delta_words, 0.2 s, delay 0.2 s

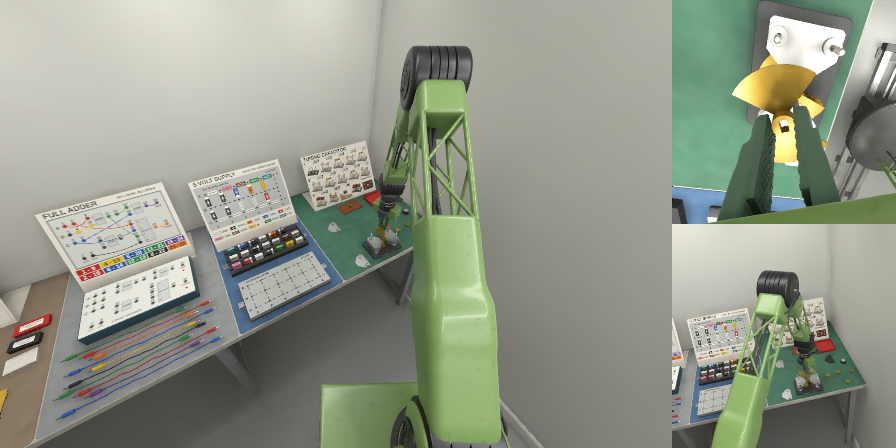R 215 800 816, 0 100 1, 81 1 -59, 17. Base. Head -1 44. Camera 920, 0 69 72, 100 0 0

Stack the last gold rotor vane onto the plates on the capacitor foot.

R right 8 down 6 near 7 cw 1 close 8 B500500500 E499500
